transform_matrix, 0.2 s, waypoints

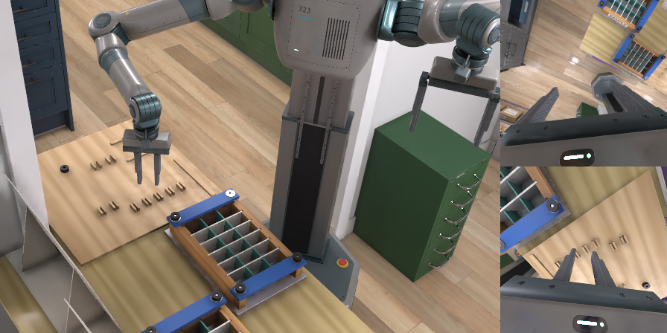R 468 -394 985, 0 0 -100, 25 -97 0, 39. L 576 358 1454, 0 0 -100, 0 -100 0, 128. Base. Camera 1837 224 2320, -74 -17 -65, -28 96 7
right matrix: 0.968 0.252 -0.004 0.468 0.252 -0.968 0.003 -0.394 -0.003 -0.004 -1.000 0.985; gripper: 0.039
left matrix: 1.000 0.000 -0.002 0.576 0.000 -1.000 -0.002 0.358 -0.002 0.002 -1.000 1.454; gripper: 0.128
base: 0.000 0.000 0.000

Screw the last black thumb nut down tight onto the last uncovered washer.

right matrix: 0.985 0.175 -0.001 0.448 0.175 -0.985 0.001 -0.485 -0.001 -0.001 -1.000 0.977
left matrix: 1.000 0.001 -0.003 0.576 0.001 -1.000 -0.002 0.358 -0.003 0.002 -1.000 1.454
